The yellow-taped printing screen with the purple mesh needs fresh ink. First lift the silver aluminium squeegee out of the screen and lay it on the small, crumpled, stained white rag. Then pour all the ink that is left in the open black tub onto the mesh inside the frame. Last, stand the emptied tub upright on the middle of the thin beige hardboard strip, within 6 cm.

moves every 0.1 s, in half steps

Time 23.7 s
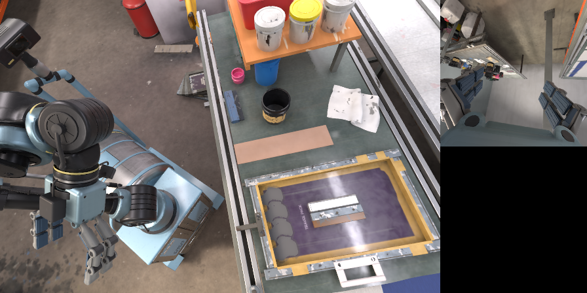C565 R416608246469559425591495459120

R497498502
R508502507501500497500
R521510509502500496500
R542522513505502493500
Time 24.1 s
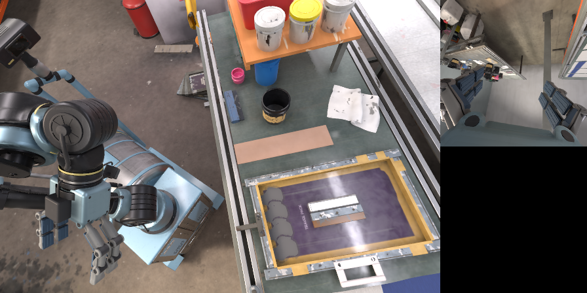C565 R419609247470560426591494459120

R563534517509502488500
R580542518512504484500
R590548519512504481500
R595554521513504479500
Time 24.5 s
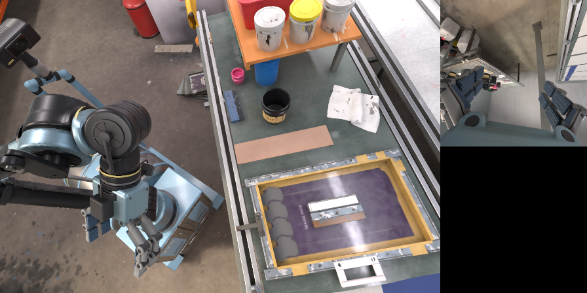C565 R436619250475568431589487455120

R595556524513504479500
R595556524516506479500
R594556522516506479500
R594556522516506479500
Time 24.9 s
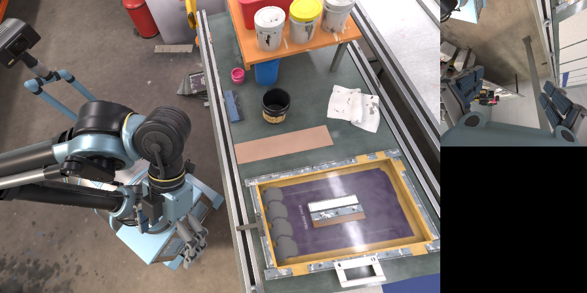C565 R456631254482578440584480450120

R592558523516508479500
R593560525516508479500
R590560524516508479500
R590560524516508479500
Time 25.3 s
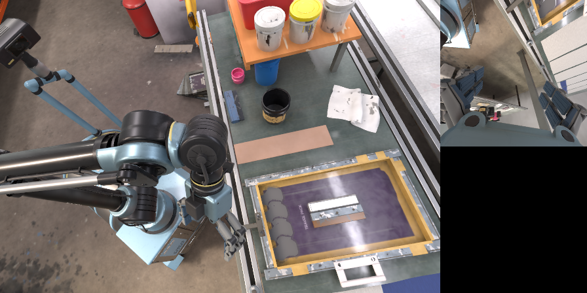C565 R475644259490585449577475442120

R590560524517510478500
R590562524518512480500
R589562525518512480500
R589564525518512480500
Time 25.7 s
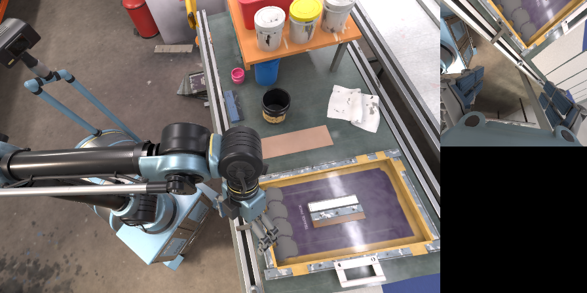C565 R494657263497592460568473432120

R589564525518512480500
R588564523518512480500
R588564523518514480500
R586566524520514479500
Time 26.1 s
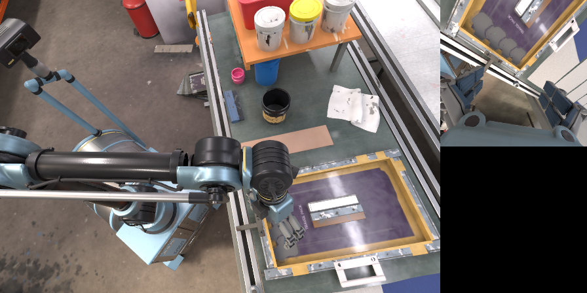C565 R512671268506596472557473422120

R586566524520516479500
R584566525521516481500
R586568524521518481500
R585568522523518480500
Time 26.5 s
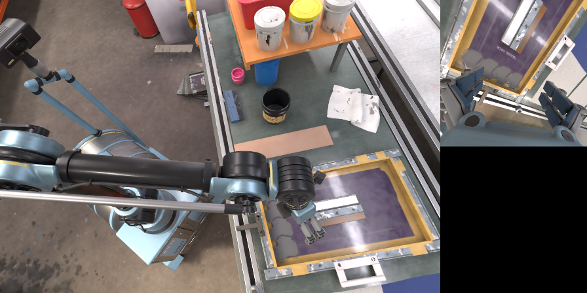C565 R528684272515597483545478414120

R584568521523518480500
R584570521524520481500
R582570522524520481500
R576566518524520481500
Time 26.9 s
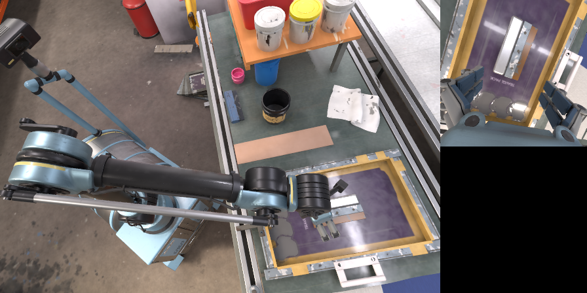C565 R548700277527596497528489405120

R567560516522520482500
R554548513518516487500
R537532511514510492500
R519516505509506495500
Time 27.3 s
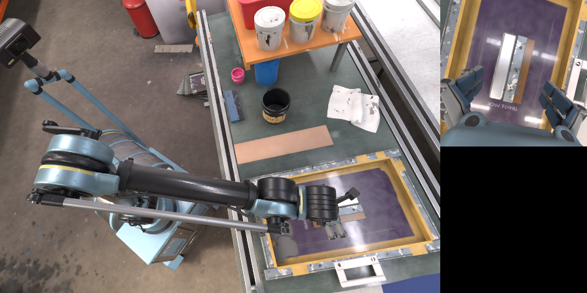C565 R557709279534594505518499402120

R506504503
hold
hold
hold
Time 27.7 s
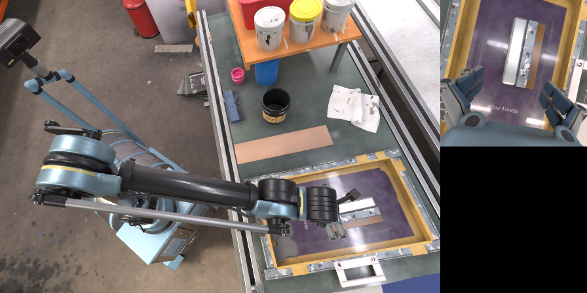C565 R558710279535593506517500401120

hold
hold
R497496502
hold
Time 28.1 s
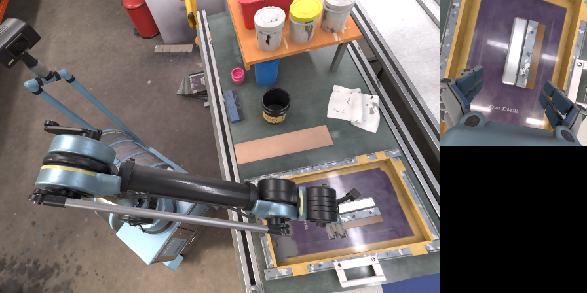C565 R558710279535593506517500401120

hold
R501496502499500498494
R513498502
R529502502500498500500
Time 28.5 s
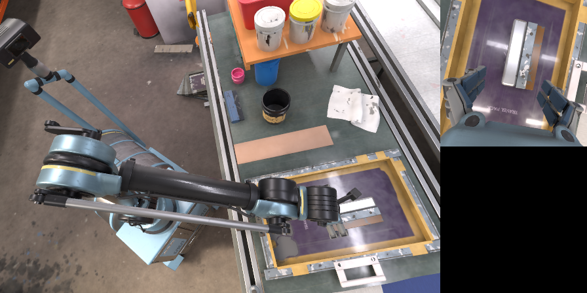C565 R560710279536593506517500401114

R552508502500498500500
R569512499501498497500
R574518501501498497500
R567522503501498497500
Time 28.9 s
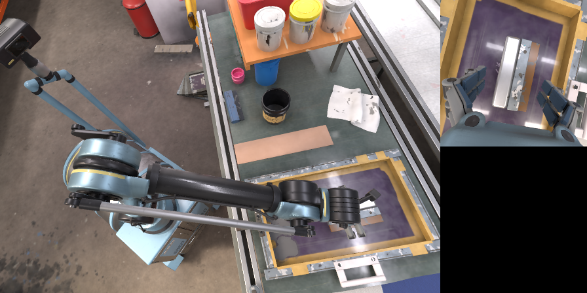C565 R574713279536593507518500402114

R547522505
R527520503
R510512501
hold
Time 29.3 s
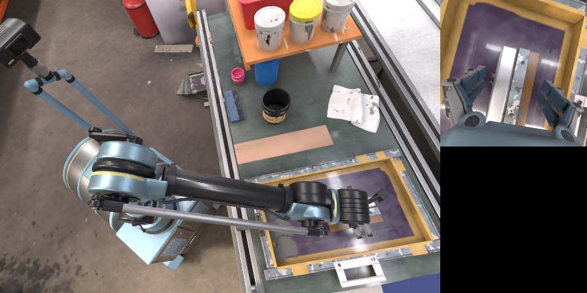C565 R579717279537593507519500402114

hold
hold
R499496503500500500460
R499496503500500500460
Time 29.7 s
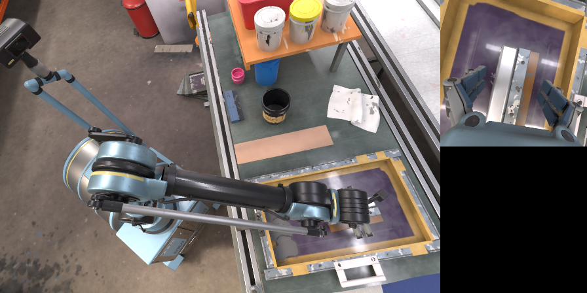C565 R579717279537593507519500402108

R498498501500500500460
R498498501500500500470
hold
hold
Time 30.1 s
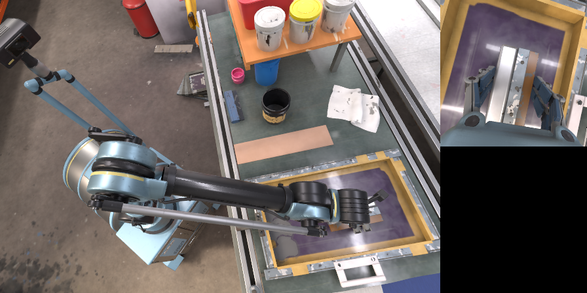C565 R579717279537593507519500402084

R498490501
R498478501
R498458504
R500438507
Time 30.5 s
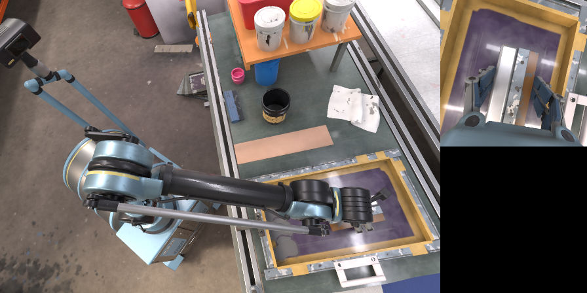C565 R579712280536593507519500402084

R501424513
R503424521
R504436523499500498500
R504454519
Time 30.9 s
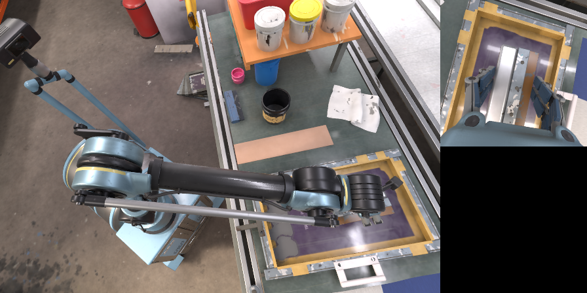C565 R580698283537593507519500402084

R500472512
hold
hold
R498496501
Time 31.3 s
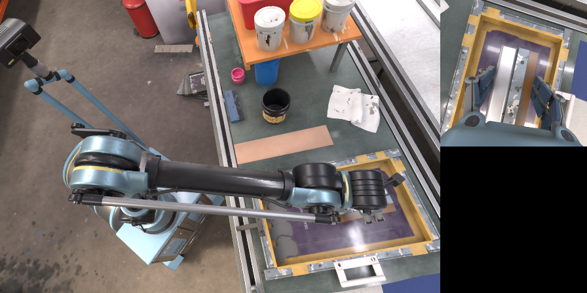C565 R580696284537593507519500402084

hold
R501496509
R503496526
R509498551500502500500
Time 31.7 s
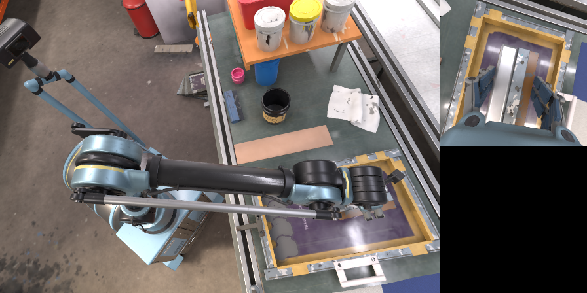C565 R581696288537593507519500402084

R513498574
R518498594500504500500
R520496606
R522498612502504499500
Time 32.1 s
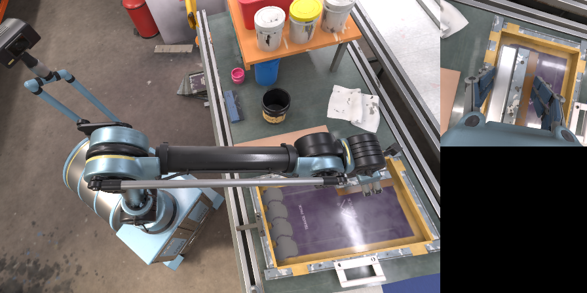C565 R585696307537593505516499401084

R520498613502504499500
R520498613503504501500
R520498613501504502500
R522500612500504500500
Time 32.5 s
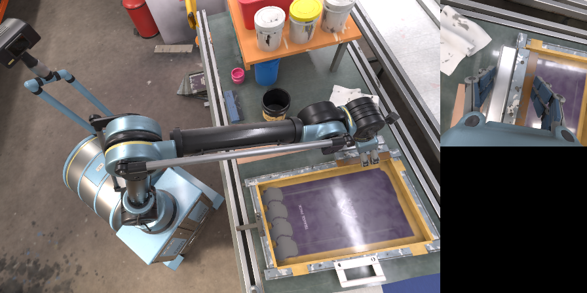C565 R590697330536593504512500401084

R520498613502504499500
R519498612502504499500
R519498612
R522500612500504500500
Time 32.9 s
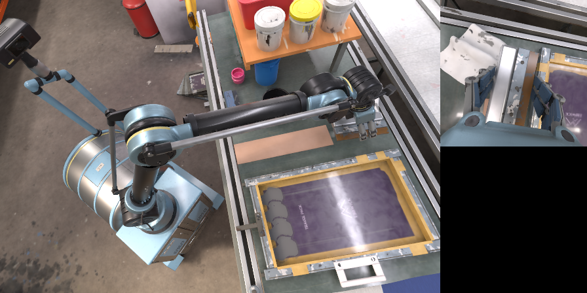C565 R594697354537593503510499400084

R522500612
R522506610502504499500
R521512604
R522530589502502499500
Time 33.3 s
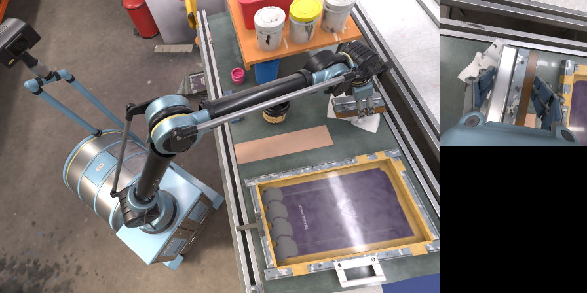C565 R599699376537593502507500400084

R524546569
R523558547
R516560528
R507552517
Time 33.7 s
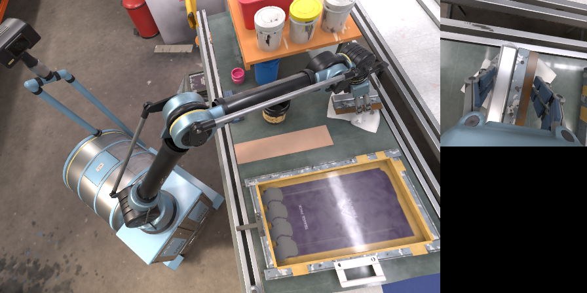C565 R603712384537593502506500400084

R502538508
R498520501
R497506499
hold
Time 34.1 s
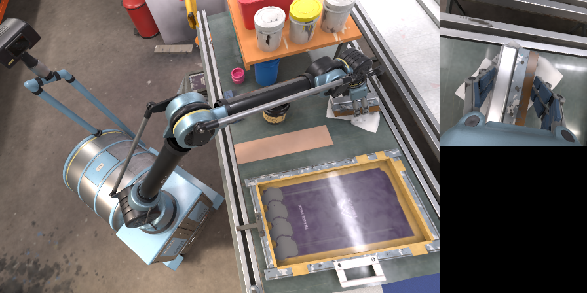C565 R603716385537593503506500400084

hold
R499500503500502500527
hold
hold
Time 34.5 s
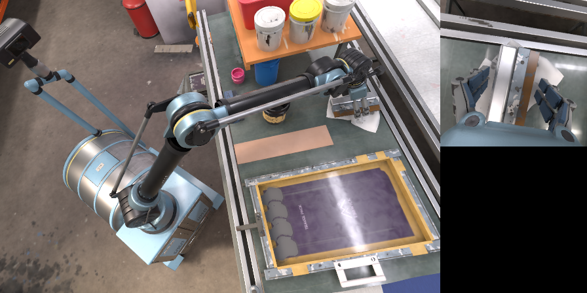C565 R603716385537593502506500400104

hold
hold
hold
R491482501500500500508
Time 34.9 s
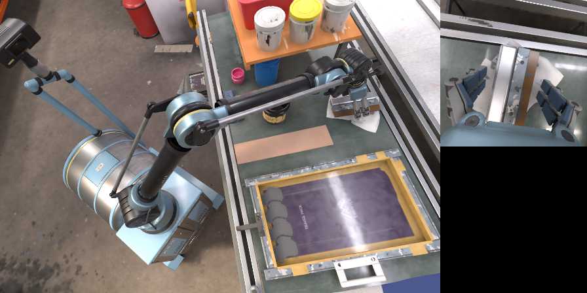C565 R603716385537593502506500400112

R483464498
R468442498
R456428496499500498500
R437422488500498493500
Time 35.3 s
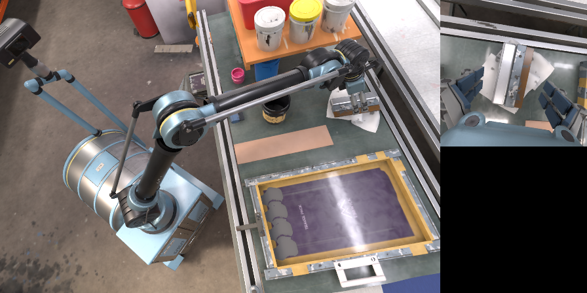C565 R596704384538593502506500400120

R424426477501496490500
R412434468502496487500
R406444467501496486500
R404448466503496485500
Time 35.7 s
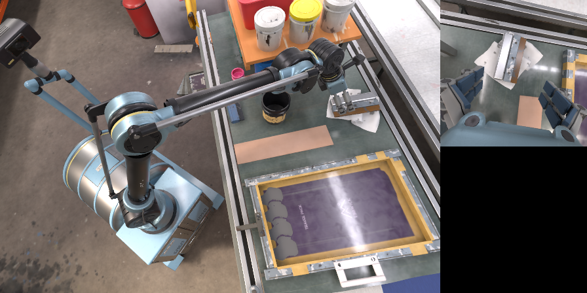C565 R581693378545589505508501400120

R405446465503496485500
R405446465501496486500
R405446465501496486500
R405448465502496483500
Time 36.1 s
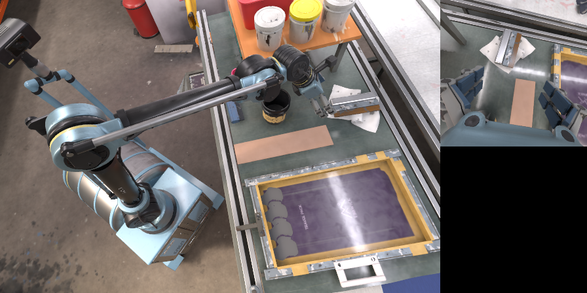C565 R559680369556583508512501401120

R404450466502496483500
R399456473502496483500
R396462480502494483500
R392478493502494480500
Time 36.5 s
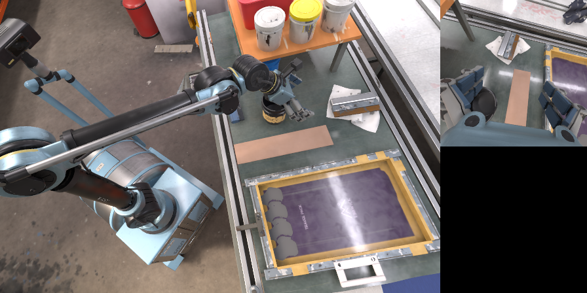C565 R538672363566574512516501401120

R392496510503494477500
R401520532503494477500
R414540550502494480500
R436552561502494483500
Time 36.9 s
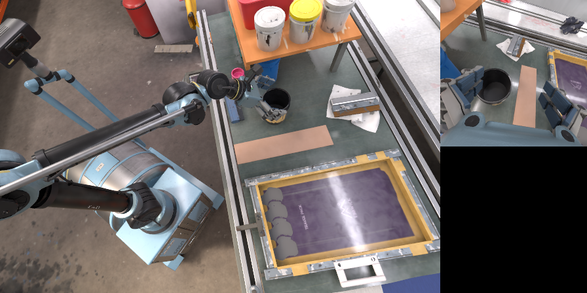C565 R519677370576563516520500402120

R455556558502496487500
R474546547502496492500
R484530532501498495500
R491514517
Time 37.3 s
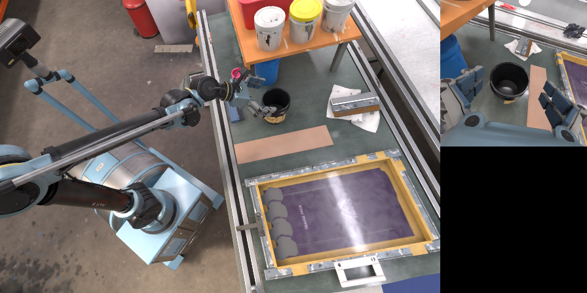C565 R514686378580557517521500402120

hold
R497500502
hold
hold
hold
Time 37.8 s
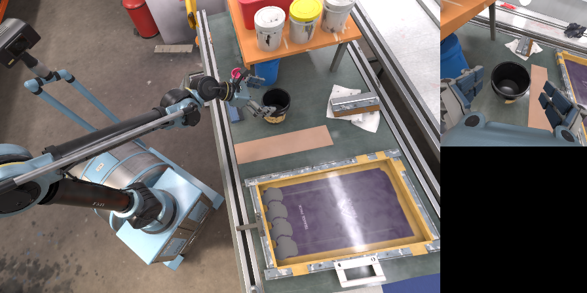C565 R514686379580557518522500402120

R495512503
R494528506
R498548508
R505562509
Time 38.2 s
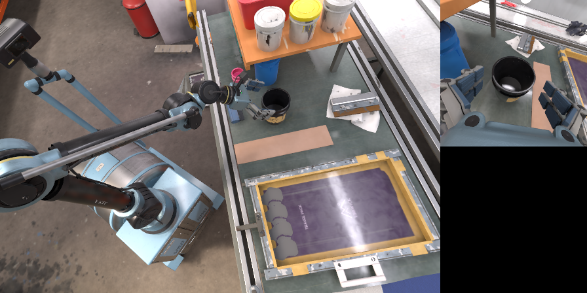C565 R514693379580557518522500402120

R517570509
R528566509
R537556511
R536544509
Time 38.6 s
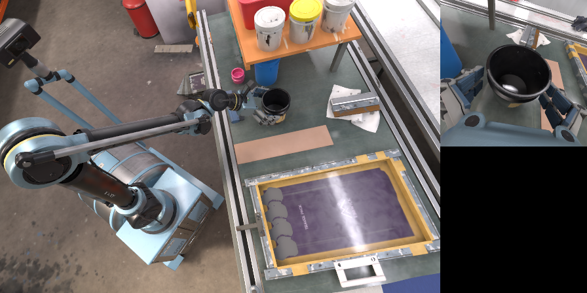C565 R520706381580557518522500402120

R530532508
R520520507
R509510504
R501502502498500501500
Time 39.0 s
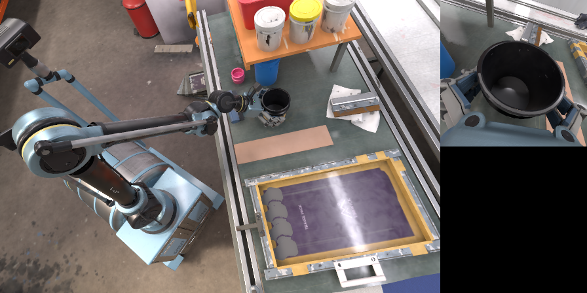C565 R524710382580557518522500402120

hold
hold
R498498501500500500460
hold
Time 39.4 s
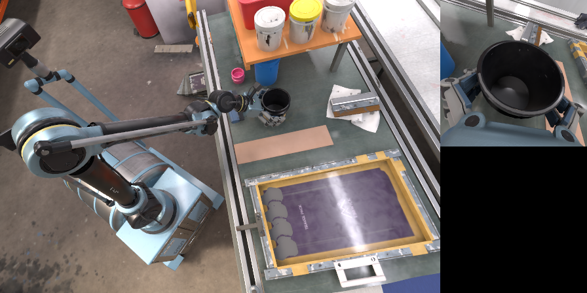C565 R524710382580558518522500402108

hold
hold
hold
hold
R498494501
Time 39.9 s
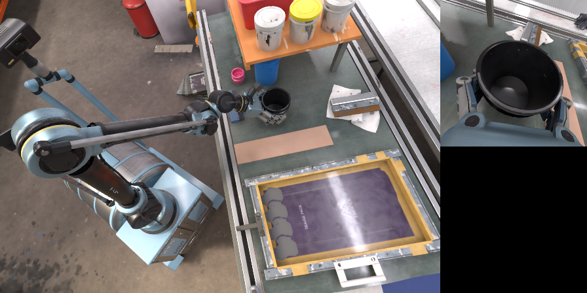C565 R524710382580557518522500402098

R499482498
R501464495
R504448486
R507440480
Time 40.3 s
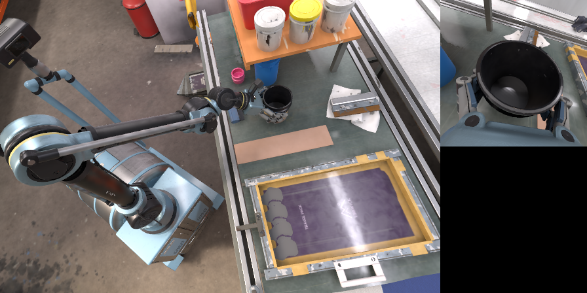C565 R525702379579558518522500402098

R509440476
R509448479
R504462484
R502478492
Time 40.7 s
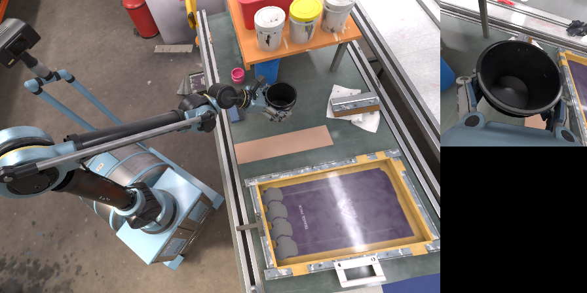C565 R527693375580558518522500402098

R501490497
hold
hold
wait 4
R498500504
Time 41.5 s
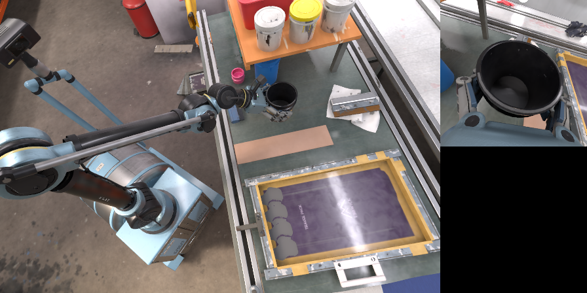C565 R527693375580558518522500402098

hold
R497498502
hold
R497496499
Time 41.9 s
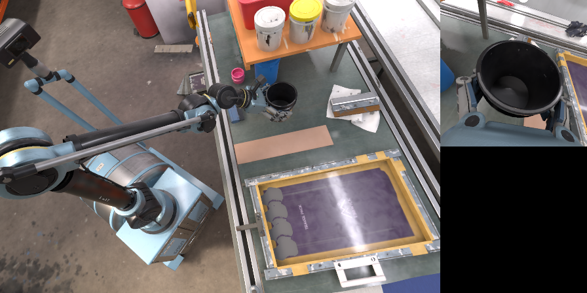C565 R527693375580558518522500402098

R506496487503504501500
R515494470506510503500
R527490447510518506500
R534486431512524509500
